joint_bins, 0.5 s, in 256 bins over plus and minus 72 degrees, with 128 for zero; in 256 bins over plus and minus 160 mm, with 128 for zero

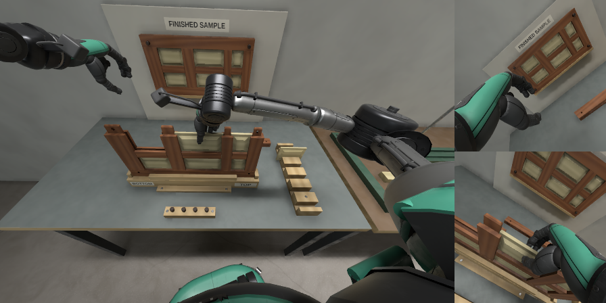R joints 79 43 -72 122 44 -90 89, 485 -66 1008, 7 18 -98, 97 -22 3, 12, tips 18 36 124, 22 64 124, 4 62 123, -10 40 66, -22 39 60. L joints 69 40 -41 100 54 -63 17, 625 117 1145, 39 -20 -90, -80 42 -43, 42, tips 15 -19 125, 24 -75 125, 6 -76 126, -10 -40 66, -22 -39 60. Torso joints 270. Base. Head -18 41. Camera 122 -26 1324, 65 -23 -72, -31 -95 3

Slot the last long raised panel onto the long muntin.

128 128 128 128 128 128 128 42 127 107 136 129 139 131 127 138 131 128 128 128 128 128 128 128 128 128 128 128 128 128 112 128 128 128 128 128 128 128 128 128 128 128 128 128 128 128 128 128 128 128 128 128
